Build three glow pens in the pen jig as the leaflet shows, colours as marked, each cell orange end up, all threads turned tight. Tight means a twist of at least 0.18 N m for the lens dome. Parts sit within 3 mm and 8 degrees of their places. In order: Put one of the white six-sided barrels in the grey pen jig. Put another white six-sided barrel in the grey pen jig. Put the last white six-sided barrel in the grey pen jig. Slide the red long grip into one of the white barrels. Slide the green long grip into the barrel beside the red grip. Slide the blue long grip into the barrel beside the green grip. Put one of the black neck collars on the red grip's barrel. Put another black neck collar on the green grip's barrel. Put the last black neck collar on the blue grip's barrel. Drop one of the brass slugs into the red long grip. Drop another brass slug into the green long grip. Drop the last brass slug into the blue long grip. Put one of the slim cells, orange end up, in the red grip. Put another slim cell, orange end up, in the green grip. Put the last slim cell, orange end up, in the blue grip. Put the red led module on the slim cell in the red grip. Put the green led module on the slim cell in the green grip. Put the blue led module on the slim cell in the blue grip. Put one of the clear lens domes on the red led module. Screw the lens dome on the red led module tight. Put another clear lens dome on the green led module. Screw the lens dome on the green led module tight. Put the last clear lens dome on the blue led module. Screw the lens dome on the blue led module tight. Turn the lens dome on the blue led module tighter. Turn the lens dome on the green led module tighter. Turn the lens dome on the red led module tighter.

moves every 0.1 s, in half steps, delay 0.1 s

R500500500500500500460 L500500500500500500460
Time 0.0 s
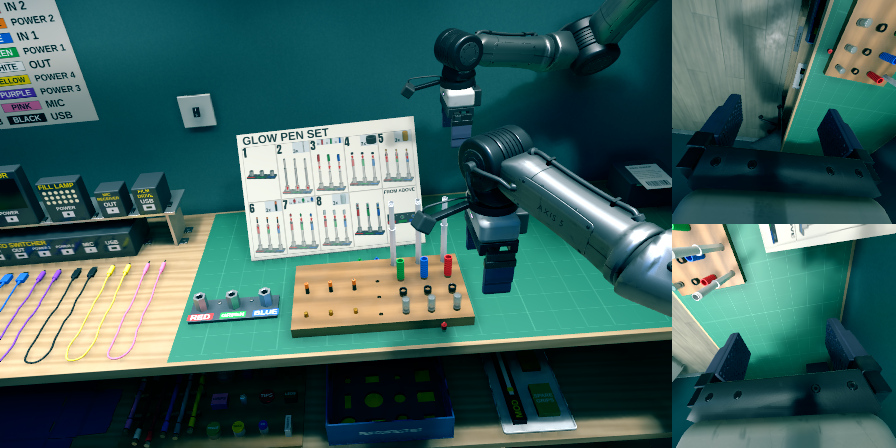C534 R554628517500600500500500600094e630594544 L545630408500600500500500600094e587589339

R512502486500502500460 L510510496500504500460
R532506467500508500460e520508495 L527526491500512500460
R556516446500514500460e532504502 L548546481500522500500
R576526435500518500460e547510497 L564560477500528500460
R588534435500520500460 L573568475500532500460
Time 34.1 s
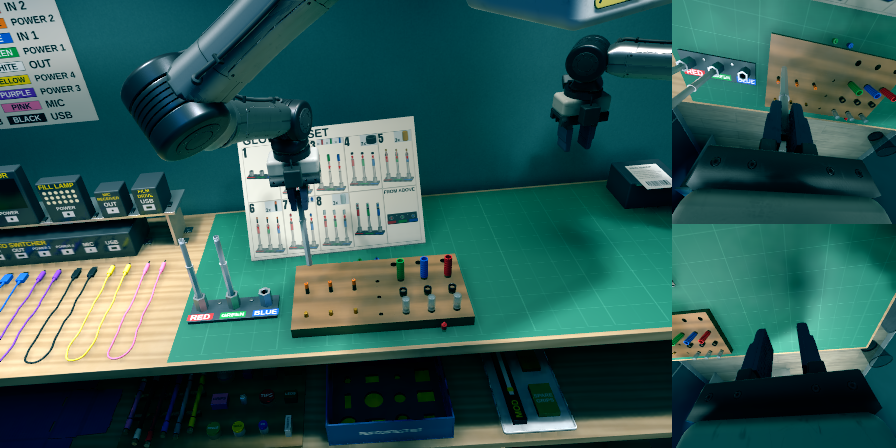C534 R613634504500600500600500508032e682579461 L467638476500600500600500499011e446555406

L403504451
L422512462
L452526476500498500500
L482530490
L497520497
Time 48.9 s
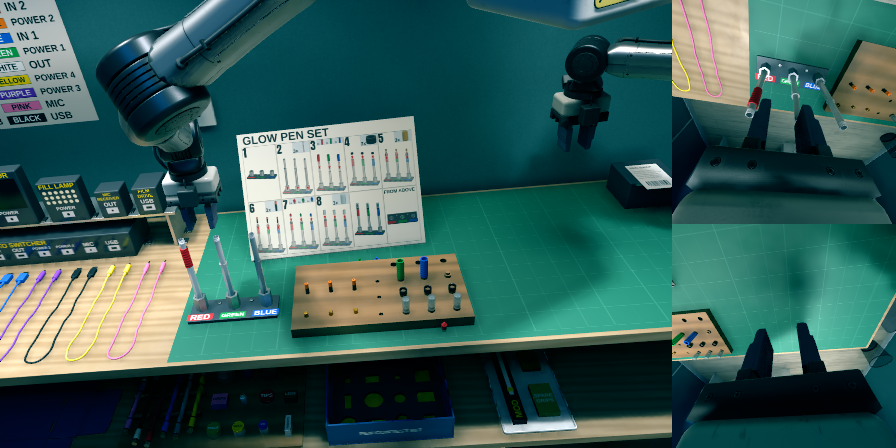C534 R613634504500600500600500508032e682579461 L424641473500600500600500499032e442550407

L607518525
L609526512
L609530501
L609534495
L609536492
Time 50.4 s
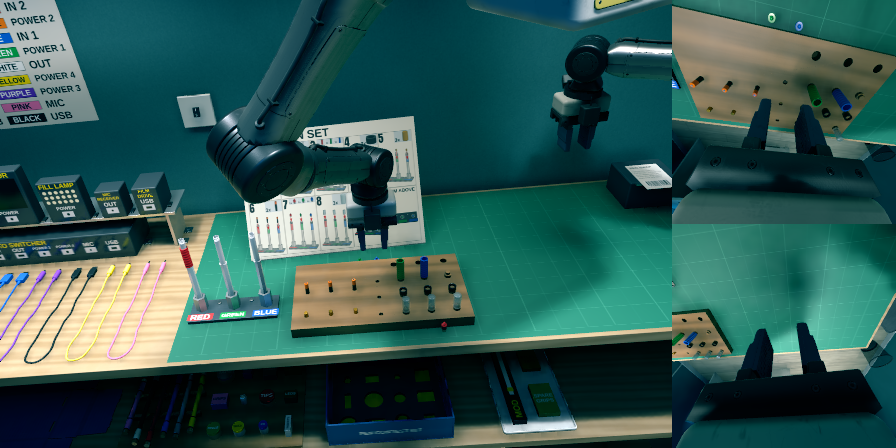C534 R613634504500600500600500508032e682579461 L507664473500600500600500500032e468578413

L540540498
L513526499
hold
hold
hold
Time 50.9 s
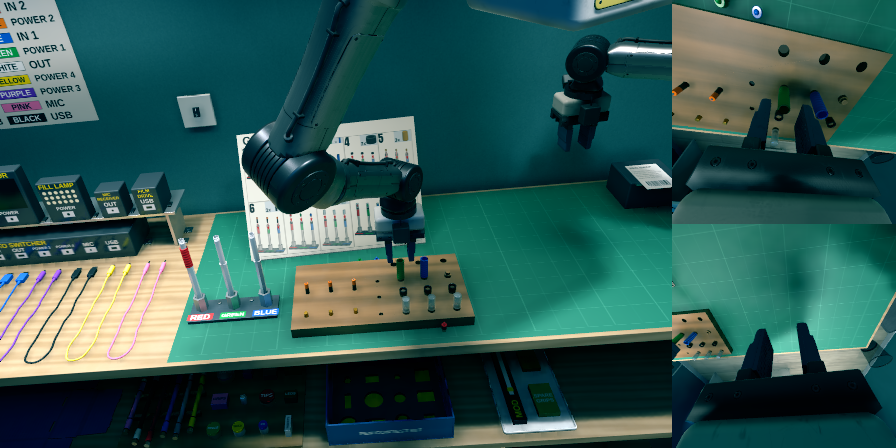C534 R613634504500600500600500508032e682579461 L518671472500600500600500499032e476584415

L500516500
L500532500e512506513
L503538500
L501532501
L500518500
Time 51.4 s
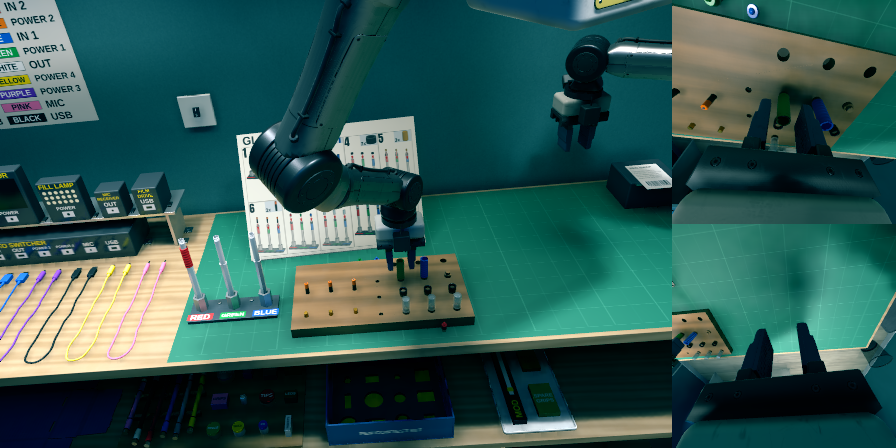C534 R613634504500600500600500508032e682579461 L518676472500600500600500499032e478585417

hold
hold
L499500499500500500479
hold
L500500500
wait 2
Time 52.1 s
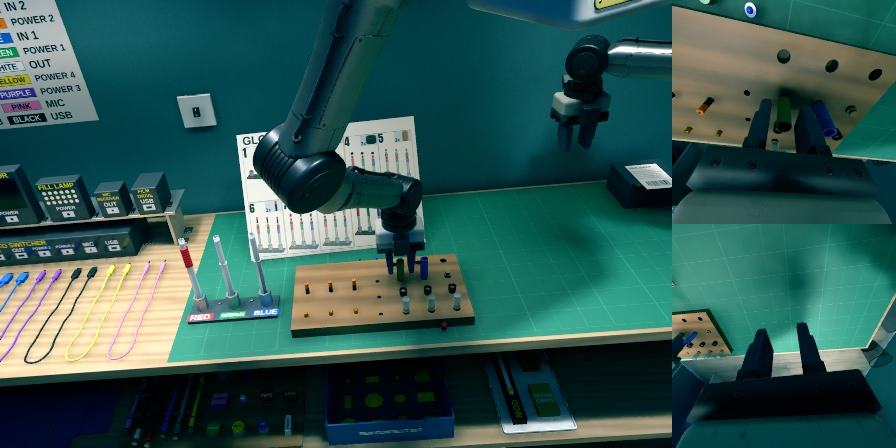C534 R613634504500600500600500508032e682579461 L518679471500600500600500499032e480585417

hold
hold
hold
L497496500500500500495
L490476501
L476452504
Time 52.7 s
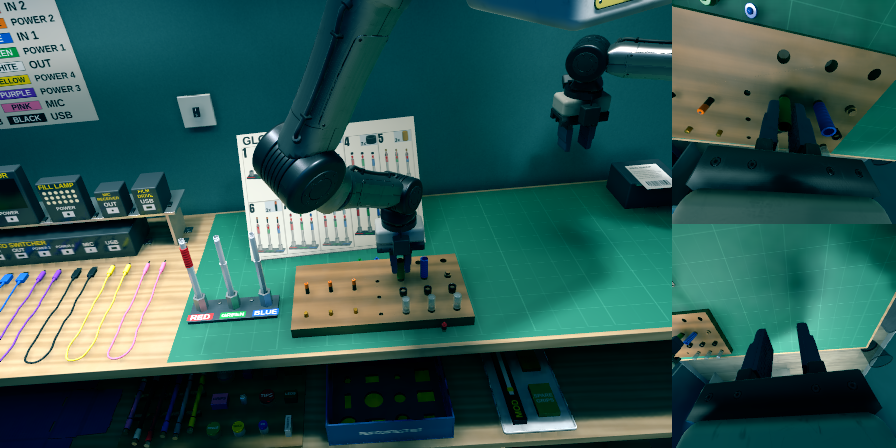C534 R613634504500600500600500508032e682579461 L518678472500600500600500499016e479585417

L443442505
L411444508
L395446509
L394448511
L395450509e438446490
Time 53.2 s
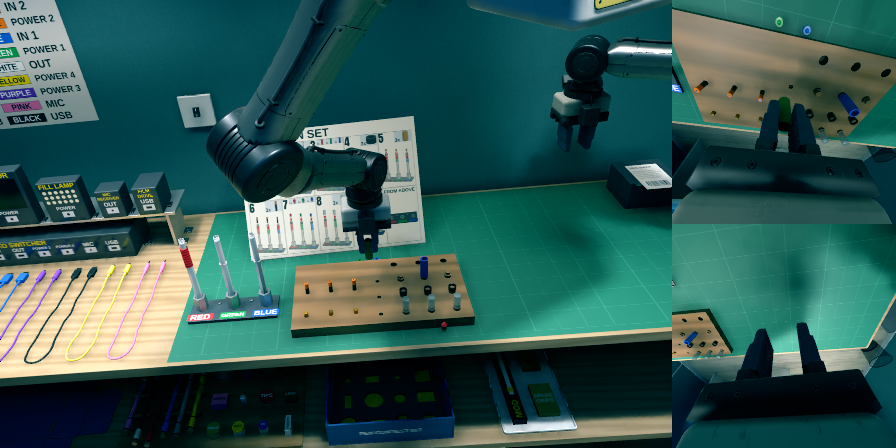C534 R613634504500600500600500508032e682579461 L499664474500600500600500499016e466577413

L394448511
L394446511
L395448509
L395450509
L394448511
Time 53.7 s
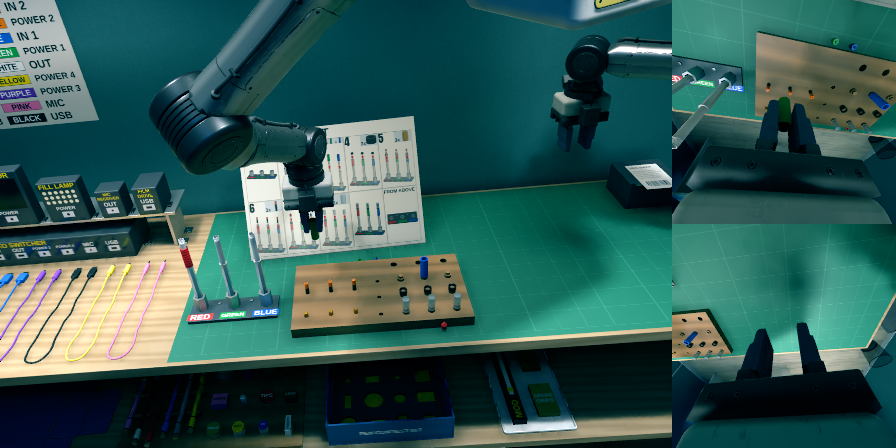C534 R613634504500600500600500508032e682579461 L472650477500600500600500499016e452564410

L394448505
L395450495
L396456478500498500500
L397460463
L401464449
